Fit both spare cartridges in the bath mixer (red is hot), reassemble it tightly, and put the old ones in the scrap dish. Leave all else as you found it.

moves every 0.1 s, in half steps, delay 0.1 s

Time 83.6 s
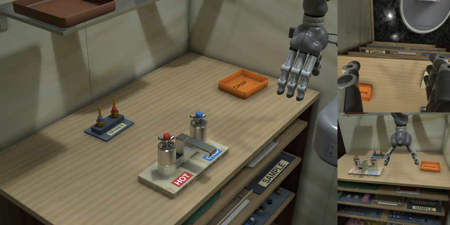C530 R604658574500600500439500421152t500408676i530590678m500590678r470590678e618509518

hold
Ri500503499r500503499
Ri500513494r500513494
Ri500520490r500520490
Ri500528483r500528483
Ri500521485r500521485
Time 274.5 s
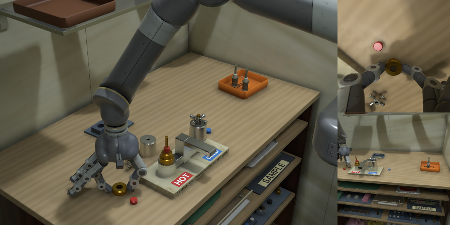C530 R469707508500600500401500488037t500469676i530625656m500529678r470623659e525559488

R500498500500498500500t500527489i500490508m500460481r500492506
R502482502500488502500t500527490i500493505m500462483r500491507
R509464505500474502500t500524491i500496503m500464484r500492506
R522442511500450500500t500523492i500499501m500465485r500492505
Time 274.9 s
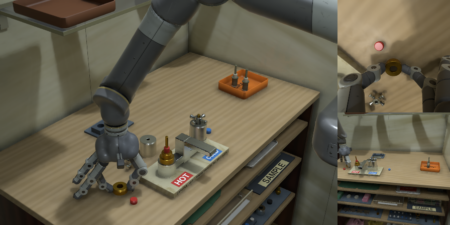C530 R469706509500600500401500485033t500470675i530610669m500526677r470615665e526557489

R533430518500430498500t500522492i500501500m500466486r500492505
R539428521500420498500m500467486r500493504
R543434520500420498500i500499500m500467487r500492504
R543440520500420500500t500521493m500468487
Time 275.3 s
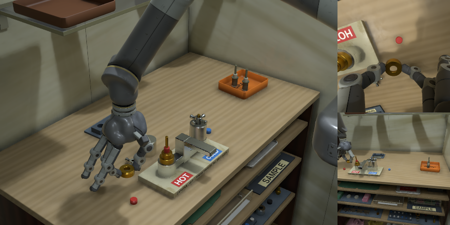C530 R477690512500600500424500434033t500470675i530608670m500527677r470605672e536541497

R544444522498418498500r500494503
R546446524500418498500r500494503
R548446525500420498500
R552448525500420498500t500520493m500469487
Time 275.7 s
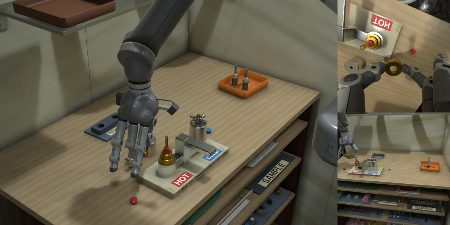C530 R485679517499600500470500405033t500470675i530602674m500527677r470598675e546533503

R554452527500422498500m500469488
R554464527500432500500
R548478525500446500500
R531498516500464498500
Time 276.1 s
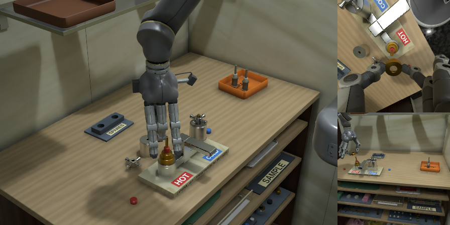C530 R497669522500600500527500404033t500470675i530602674m500527678r470595676e559524510

R513512506498480498500
R504512501498492498500
R502504502500498500500
hold
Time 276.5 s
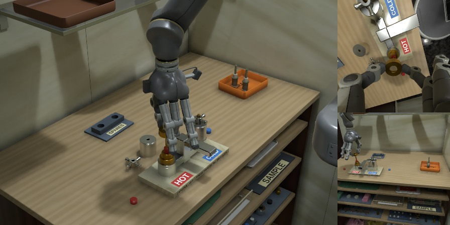C530 R501670525500600499545499411033t500470675i530602674m500527678r470595676e563524514

hold
R500502500
R502506500
R502514500
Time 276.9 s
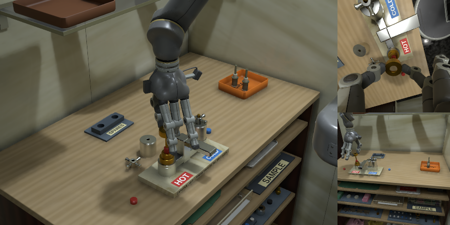C530 R501670525500600500545500411033t500470675i530602674m500527678r470595676e563524514

R502522500
R500532500
R500538500
R500540500
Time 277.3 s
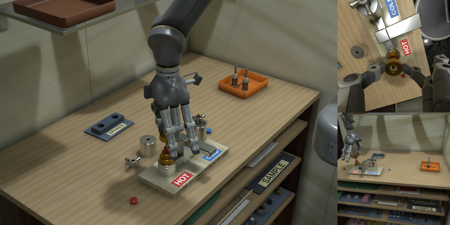C530 R502675525500600500545499411033t500470675i530602674m500527678r470595676e561527515

R500540500
R500534500
R500528500
R500518500
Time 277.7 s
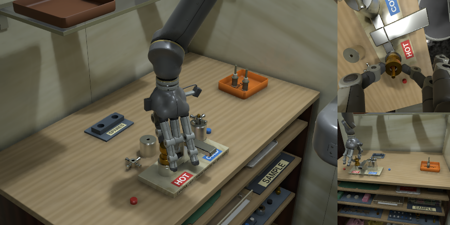C530 R502684525500600500545499411033t500470675i530602674m500527678r470595676e557533517

R500512500
hold
hold
R500500500500544500500t500518495m500473490r500499500e485494480
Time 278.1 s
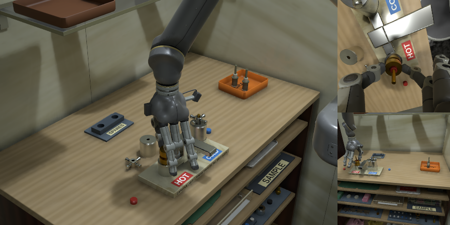C530 R502686525500600500545500411033t500470675i530602674m500527678r470595676e555535517

R500500500500590500500t500515496m500477492
R500500500502606500500t500512497m500481494
R500500500500606500500t500511497m500483495
R500500500500604500500t500509498m500485496
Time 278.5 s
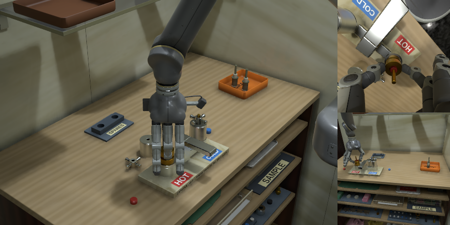C530 R502686525500600500493500400034t500470675i530602674m500527678r470594676e552533511

R500500500500604500500t500508498m500487496
R500500502500606500500m500488497
R502500502500606500500t500507498m500490497
R502502502500604500500t500506498
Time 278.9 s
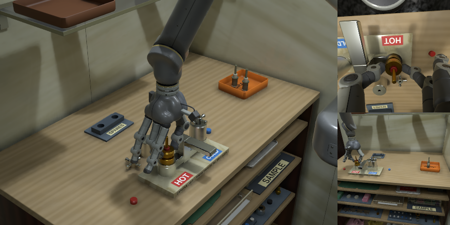C530 R501686525500600499417499444035t500470676i530602674m500528678r470594676e546532503

R502502502500604500500m500490497
R502500500500604498500
R502500500500604498500t500507498m500487496
R502502502500606500500t500508498m500484495
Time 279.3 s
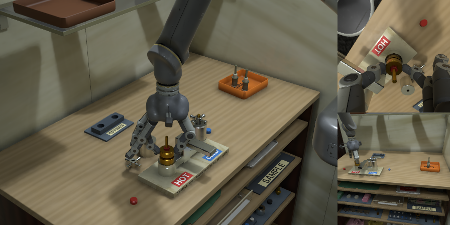C530 R501686525500600500401500511035t500470675i530602674m500528678r470594676e542531497

R502500502500606500500t500509498m500483495e473506455
R504500499500604500500
R504500499500604500500t500507498i500505497m500487496
R504500499500606500500t500502499i500502499m500496499
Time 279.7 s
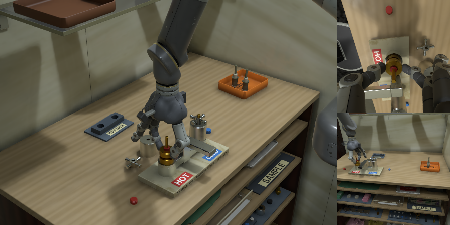C530 R501687525499600500439500579034t500470675i530602674m500528678r470594676e537533488

R504500499500590498500t500499500i500501500m500501500
R504502499500514498500t500498500i500499500m500502500
R502502500500436500500t500497500m500503500
R500500500500400500500t500497500m500503500
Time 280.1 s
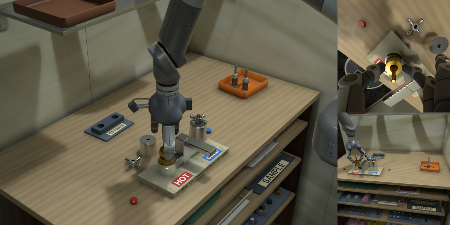C530 R502687525500600500487500599038t500469676i530602674m500530678r470594676e534534481

R500500500500392500500t500497500i500505497m500503500r500506497
R500502498500394500500i500511494m500502500r500514493
R500502500500394500500i500515490r500520489
R500500500500394500500t500499500i500514490r500519488
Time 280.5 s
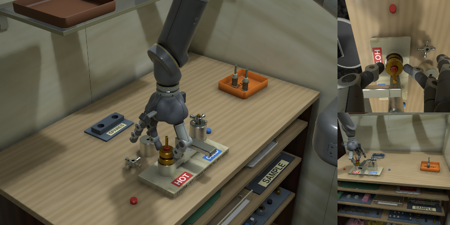C530 R501687525500600500421499561044t500465676i530606671m500533678r470600674e539532491

R500500500500396500500i500512490r500515489
R500500500500396498500i500508493r500510492
R500500500500396498500r500507495
R500502502500396500500i500503497r500504497
